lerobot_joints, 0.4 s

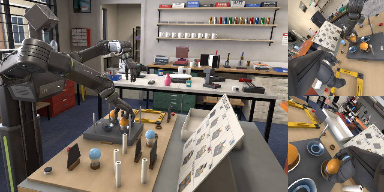R joints 114 31 -126 107 65 -44 72, 548 -76 104, -1 -1 -100, 94 33 -2, 46, tips 13 10 104, 20 69 106, 5 69 106, -8 34 49, -18 34 44. L joints 127 62 -114 114 105 -55 7, 490 195 249, 0 0 -100, -73 68 0, 49, tips 13 -9 104, 20 -70 105, 5 -70 106, -8 -34 55, -18 -32 50. Torso joints 735. Base. Camera 859 -964 476, -23 94 -26, 97 25 3
{"right_j1.pos": 113.7, "right_j2.pos": 30.7, "right_j3.pos": -126.1, "right_j4.pos": 107.3, "right_j5.pos": 64.8, "right_j6.pos": -43.9, "right_j7.pos": 71.7, "right_grip.pos": 58, "right_thumb_x.pos": 13.3, "right_thumb_y.pos": 9.8, "right_thumb_z.pos": 104.5, "right_index_x.pos": 20.4, "right_index_y.pos": 68.8, "right_index_z.pos": 105.7, "right_middle_x.pos": 5.0, "right_middle_y.pos": 68.8, "right_middle_z.pos": 105.7, "right_ring_x.pos": -8.4, "right_ring_y.pos": 34.3, "right_ring_z.pos": 49.1, "right_little_x.pos": -18.4, "right_little_y.pos": 34.4, "right_little_z.pos": 44.1, "left_j1.pos": 127.3, "left_j2.pos": 62.1, "left_j3.pos": -114.1, "left_j4.pos": 113.8, "left_j5.pos": 104.7, "left_j6.pos": -55.0, "left_j7.pos": 6.6, "left_grip.pos": 61, "left_thumb_x.pos": 13.2, "left_thumb_y.pos": -8.5, "left_thumb_z.pos": 104.4, "left_index_x.pos": 20.1, "left_index_y.pos": -69.7, "left_index_z.pos": 105.4, "left_middle_x.pos": 5.3, "left_middle_y.pos": -70.3, "left_middle_z.pos": 105.6, "left_ring_x.pos": -8.1, "left_ring_y.pos": -34.1, "left_ring_z.pos": 55.0, "left_little_x.pos": -17.9, "left_little_y.pos": -32.5, "left_little_z.pos": 49.8, "t1.pos": 735.4, "forward.pos": 0.0, "left.pos": 0.0, "turn_left.pos": 0.0}

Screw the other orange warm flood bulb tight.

{"right_j1.pos": 100.3, "right_j2.pos": 38.2, "right_j3.pos": -110.2, "right_j4.pos": 93.5, "right_j5.pos": 109.4, "right_j6.pos": -40.5, "right_j7.pos": -19.7, "right_grip.pos": 55, "right_thumb_x.pos": 12.5, "right_thumb_y.pos": 10.9, "right_thumb_z.pos": 104.5, "right_index_x.pos": 20.4, "right_index_y.pos": 67.8, "right_index_z.pos": 105.7, "right_middle_x.pos": 5.0, "right_middle_y.pos": 67.8, "right_middle_z.pos": 105.7, "right_ring_x.pos": -8.4, "right_ring_y.pos": 33.3, "right_ring_z.pos": 54.4, "right_little_x.pos": -17.5, "right_little_y.pos": 32.4, "right_little_z.pos": 48.4, "left_j1.pos": 127.4, "left_j2.pos": 62.0, "left_j3.pos": -114.0, "left_j4.pos": 113.7, "left_j5.pos": 104.8, "left_j6.pos": -55.2, "left_j7.pos": 6.6, "left_grip.pos": 61, "left_thumb_x.pos": 13.6, "left_thumb_y.pos": -8.3, "left_thumb_z.pos": 104.4, "left_index_x.pos": 20.1, "left_index_y.pos": -69.9, "left_index_z.pos": 105.4, "left_middle_x.pos": 5.3, "left_middle_y.pos": -70.5, "left_middle_z.pos": 105.7, "left_ring_x.pos": -8.1, "left_ring_y.pos": -34.1, "left_ring_z.pos": 55.2, "left_little_x.pos": -17.5, "left_little_y.pos": -32.7, "left_little_z.pos": 49.4, "t1.pos": 733.8, "forward.pos": 0.0, "left.pos": 0.0, "turn_left.pos": 0.0}
